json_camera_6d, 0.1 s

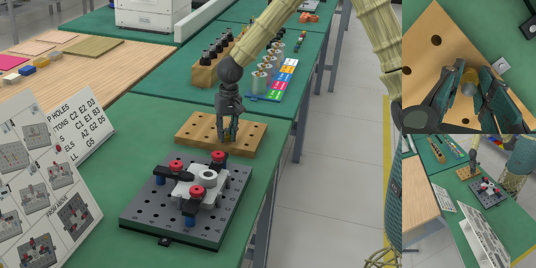R 86 2 1585, -2 88 48, -97 9 -21, 25. Base. Camera 815, 3 -88 -48
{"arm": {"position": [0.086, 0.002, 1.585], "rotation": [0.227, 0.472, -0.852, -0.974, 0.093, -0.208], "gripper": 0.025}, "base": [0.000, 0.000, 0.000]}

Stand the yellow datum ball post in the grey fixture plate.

{"arm": {"position": [0.087, -0.015, 1.575], "rotation": [0.227, 0.474, -0.851, -0.974, 0.091, -0.210], "gripper": 0.019}, "base": [0.000, 0.000, 0.000]}
